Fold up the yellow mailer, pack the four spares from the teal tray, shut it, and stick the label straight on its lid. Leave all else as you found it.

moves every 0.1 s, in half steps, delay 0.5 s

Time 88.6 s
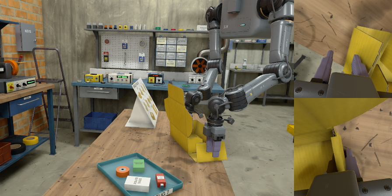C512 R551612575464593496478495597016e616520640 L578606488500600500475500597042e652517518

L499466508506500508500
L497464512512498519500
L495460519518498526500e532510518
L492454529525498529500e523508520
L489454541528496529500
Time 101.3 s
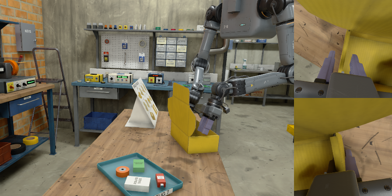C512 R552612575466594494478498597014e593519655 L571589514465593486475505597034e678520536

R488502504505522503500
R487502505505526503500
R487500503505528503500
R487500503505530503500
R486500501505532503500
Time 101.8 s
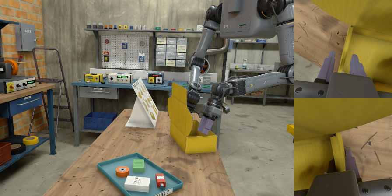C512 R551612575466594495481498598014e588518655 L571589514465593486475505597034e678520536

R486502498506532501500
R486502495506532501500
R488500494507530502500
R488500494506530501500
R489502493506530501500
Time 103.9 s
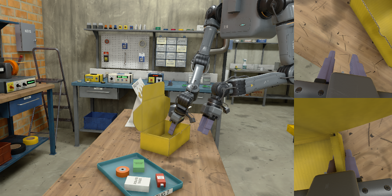C512 R541612571472594520552497585014e590513630 L571589514465593486475505597034e678520536

R503490500 L504496492500500497540
R506472498 L507490474502498496540
R509446495 L511480446504498492540
R514422492501500502500 L519470417506498488540
R515408493501496504540 L524462397506498485540
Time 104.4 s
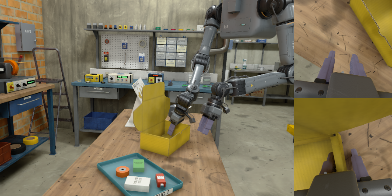C512 R541612571472594522553496585035e589513628 L571589514465593486475505597034e678520536

R513402495498492504540 L528462389505498483540
R503396500491482507540 L528462389506498482537
R491386502479468512540 L527460392508496484500
R485380507474458515540 L527460392508496484500
R485378507472456517531 L528460389506498482500
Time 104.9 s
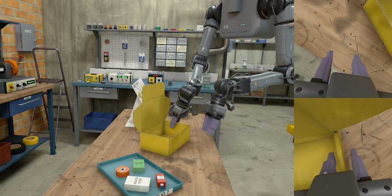C512 R544598570471593522553496585035e589515635 L574584500472595489474503596050e674521539

R485376507477458513500 L525458386506498482500
R485374510490462510500 L527458388506496482500
R481378515502468509500 L524464407503496485500
R473384521508472507500e511504504 L517474434503498490500
R457398536513474507500e519508495 L510486464502500493500
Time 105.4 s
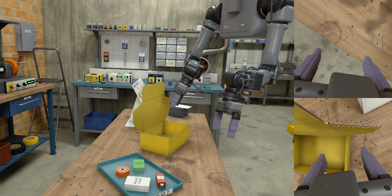C512 R543568571459591498528515595075e581515657 L582573470487599495472501596094e651521539

R436412548513476510500e518508494 L506494485
R422418553510476520500e507502509 L500500497
R416418555507476532500e490490536
R413418555504478540500e485484552
R415418554502478542500
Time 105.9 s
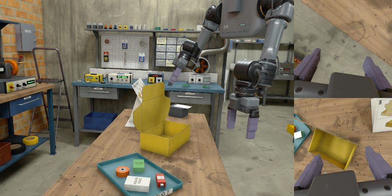C512 R538535576456588481496519598094e581514670 L588564446499600500470500595094e638515519

R430430544503482536500
R451450531501488527500
R471470518500494516500
R489488509501498507500
hold
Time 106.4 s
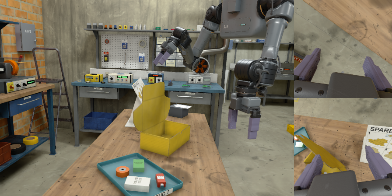C512 R516512590439575476471507595094e583514675 L588564445500600500470500595094e638514517

R498500501500500500500
hold
R502502499
hold
hold
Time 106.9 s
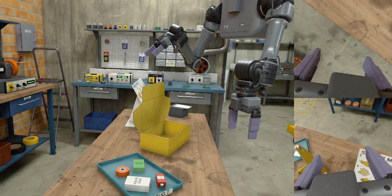C512 R507503597429564471462500593094e586514678 L588564445500600500470500595094e638514517

R498500497
R495500497
hold
hold
hold
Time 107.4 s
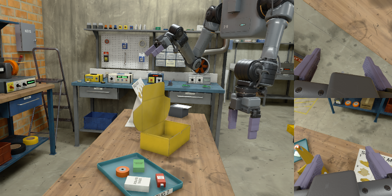C512 R507503597429564471462500593094e586514678 L588564445500600500470500595094e638514517

B503499498
B512495490
B525489480
B538483470
B546479462
R497498500 B551476458
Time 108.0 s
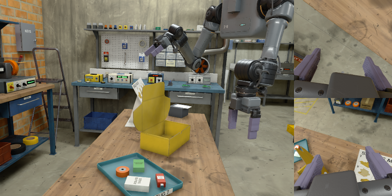C512 R506503596429564471462500593094e586515678 L588564445500600500470500595094e638514517

B554475456
B553476457
B547478461
B539482468
B529487477
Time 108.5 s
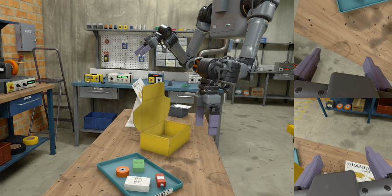C512 R486503612426564479472500596094e576514684 L552564453500600500480500598094e614514519

B516493487
hold
hold
hold
hold
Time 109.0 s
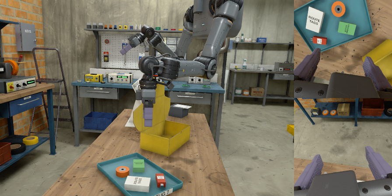C512 R462502636424564489485500599094e559515695 L506564470500600500494500600094e572514527

hold
hold
hold
R500506500e500506500 L500506500e500506500
R500520500e500520500 L500520500e500520500
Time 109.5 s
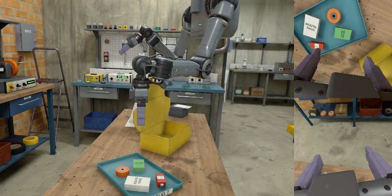C512 R459503639424564490487500599094e557515698 L499564473500600500496500600094e566514529

R500534500e500534500 L500534500e500534500
R500546500e501540504 L500546500e502540499
R500552500e503540508 L500552500e503542498
R500548500e502540506 L500548500e503542498
R500542500e501540502 L500542500e500540500
R500538500e500540500 L500538500e500540500
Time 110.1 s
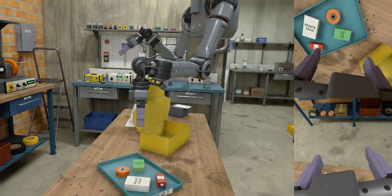C512 R459505640424564490487500599094e557516698 L499566473500600500496500600094e566516529

R500538500e499540498 L500538500e500540500
R500540500e500540500 L500540500e500540500
R500540500e500540500 L500538500e500540500
R500538500e500540500 L500538500e500540500
R500538500e499540498 L500538500e498540501
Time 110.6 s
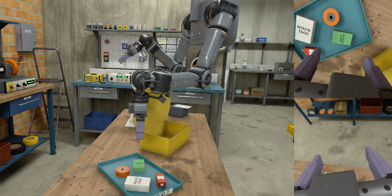C512 R458517640424564490487500599094e557527699 L499579473500600500496500600094e566527528

R500530500e497542492 L500530500e497540502
R500518500e497534490 L500516500e495530504
hold
hold
hold
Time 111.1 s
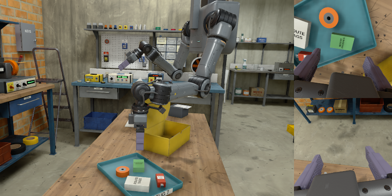C512 R459528640424564490487500599094e557538699 L499590473500600500496500600094e566538529

hold
hold
L500502497
L502502496
hold
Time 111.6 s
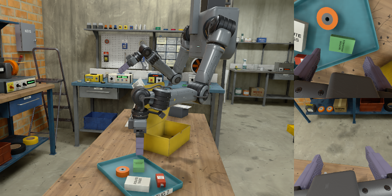C512 R458532640424564490487500599094e557545697 L499594473500600500496500600094e565544529

hold
hold
hold
hold
L502500499
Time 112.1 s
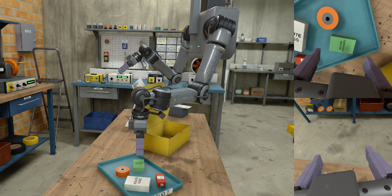C512 R458533640424564490487500599094e557545698 L499594472500600500496500600094e565544529

hold
L502500499
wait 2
L500516500
L499534498
L498548497
L496554498
L499554498
L501548502
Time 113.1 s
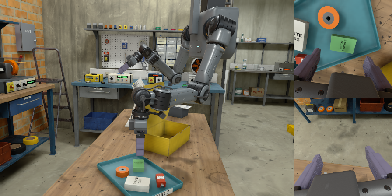C512 R458533640424564490487500599094e557545698 L499594472500600500496500600094e566544529

L500538500
L500530500500502500472
L500518500
L500506500
hold
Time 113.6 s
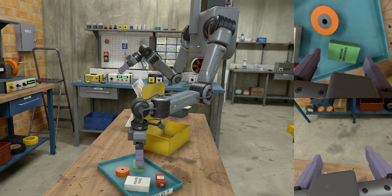C512 R458533640424564490487500599094e557545698 L499605472500600500496500600094e569544524

hold
hold
hold
Le500504510
Le500508520
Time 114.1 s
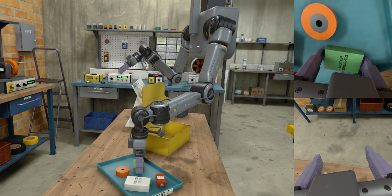C512 R459533640424564490487500599094e557545698 L499614472501600500497500600083e570543521

hold
Le499506518
hold
L498500501e495504517
Le495502517
L498496501
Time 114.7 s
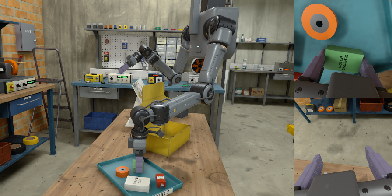C512 R459533640424564490487500599094e557545698 L499614472500600500497500600069e569544524

L500478500
L503458500498500501500
L508440514498502504500
L519434531495506507500
L537440557488514514500
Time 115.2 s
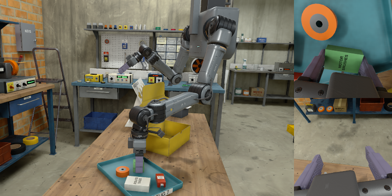C512 R458533640424564490487500599094e557545697 L499614472500600500497500600069e568545528

L554450582486520521500
L564454598484522522500
L564452598484522522500e616504597
L565452596489524511500e612492575
L568460597494524502500e606484551
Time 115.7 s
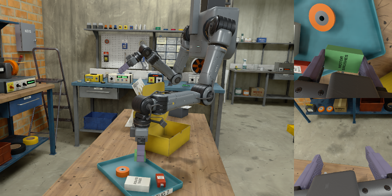C512 R458533640424564490487500599094e557545697 L501601475497600497499503600069e573548532

L570476600496522498500e613476534
L571494604496522495500e618466517
L575508609503524488500e605464504
L577512608510524480500e580466501
L578514609513522475500e562470502
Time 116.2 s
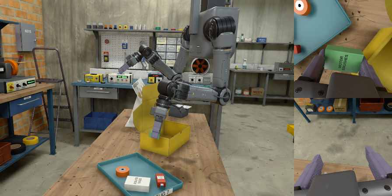C512 R459533640424564490487500599094e557545697 L517587499478597487517517597069e603551556

L574514605512522473500e550472499
L558512581510518477500e532480503
L539508553508512484500e518488504
L519504528e509496505
L507502509e502498503
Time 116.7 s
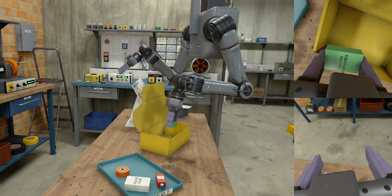C512 R459533640424564490487500599094e557545697 L537585527484598491539515591069e632543559

Le500500503
hold
L500504500
L496520501
L493542501500502500500
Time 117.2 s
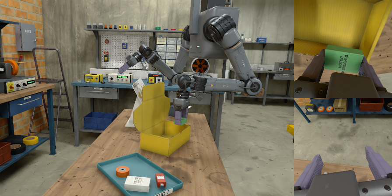C512 R458533640424564490487500599094e557545698 L551588546500600499552501586069e640538558

L493568501
L496584501
L498580501
L500564500
L500546500
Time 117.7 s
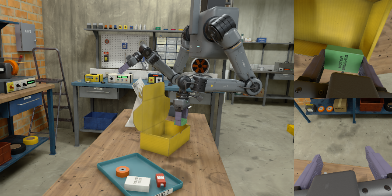C512 R459533640424564490487500599094e557545698 L551590546500600499552500586069e640538558

L500532500500500500513
L500516500
L500504500
L500500500
hold
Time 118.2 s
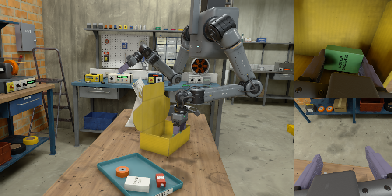C512 R458533640424564490487500599094e557545698 L550609546500600499553500585069e638540553

hold
L500480500
L500456500
L500426500
L499406496501498502467
L491414472498482507500
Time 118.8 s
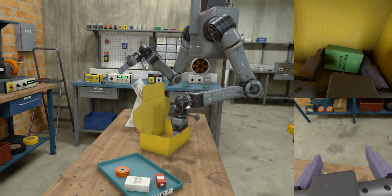C512 R458533640424564490487500599094e557545698 L550614546500600499553500585082e638540551

L480434442496464511500
L469456408494446518500
L464470389490434523500
L464476379488428524500
L463476374490426523500
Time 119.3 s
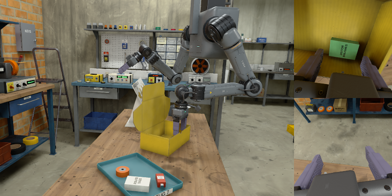C512 R458533640424564490487500599094e557545698 L549599546499600500552500585082e639539557

L462478377498426520500
L464480379505428516500
L465492380511428514500
L465504380514428512500
L468516381515428509500
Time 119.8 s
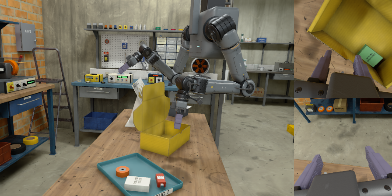C512 R459533640424564490487500599094e557545698 L542587521485598489503511599049e633542563

L469524382514426505500
L470530384518426496500
L473530384520426490500
L471526385521428488500
L474526396521432488500
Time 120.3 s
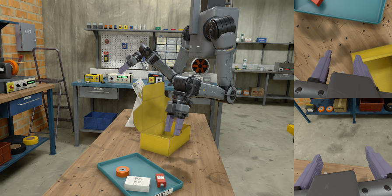C512 R458533640424564490487500599094e557545698 L532583489481597484438501579049e606551558

L480520422515448490500
L489512450511466494500
L496508478505484496500
L498502494500496500500
hold
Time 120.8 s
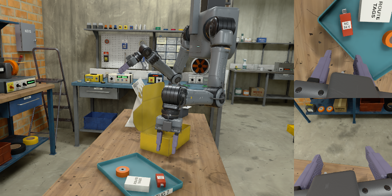C512 R458533640424564490487500599094e557545698 L524590461493599490404495527049e583549530

hold
L500518500500502500497
L498536501500502500497
L498548501
L497554500
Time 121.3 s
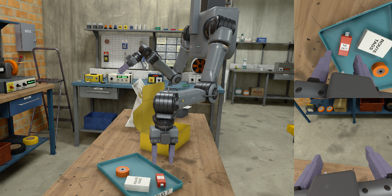C512 R458533640424564490487500599094e557545698 L520594445500600501400500491049e572542517

L497552500
L500546500
L500538500
L500532500500500500480
L500518500
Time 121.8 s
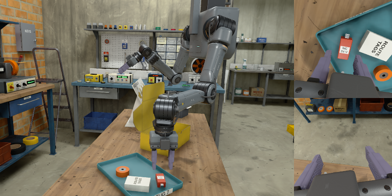C512 R458533640424564490487500599094e557545698 L520601445500600501400500492046e570542518

hold
L501502502
L501500502
L501484502
L501464504500502500500
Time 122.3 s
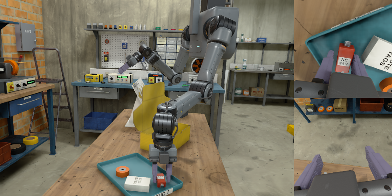C512 R459533640424564490487500599094e557545698 L520612445500600501400500492040e567541519

L502444509497508500500
L503436523494516502500
L506442556488540507500
L508452588481564512500
L511458605477574513500
L511458608477576513500
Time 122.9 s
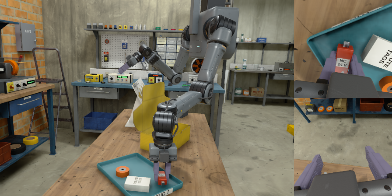C512 R459533640424564490487500599094e557545698 L520610446500600500400500493030e568542519

L511456608479576506500
L511458608482576499500
L514464609484576492500
L515474613486576488500
L516490615489576489500
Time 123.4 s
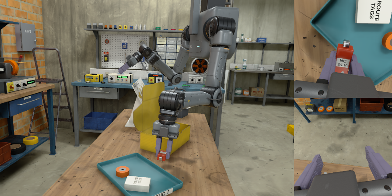C512 R459533640424564491487500599094e557545698 L522595463490599488407495535030e585550537

L516504617491576489500
L515512623500578490500
L516512625509578488500e522482567
L516512625513578487500e519484551
L516512615511574489500e526488517
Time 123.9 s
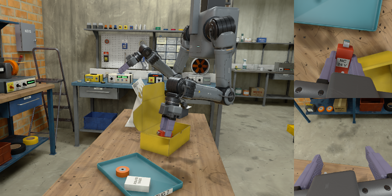C512 R458533640424564490487500599094e557545698 L526584493481597483453506588030e608551554

L514508586508556491500e521494501
L510504555506536495500e510496500
L505502526505518496500e502498506
L502502509
hold
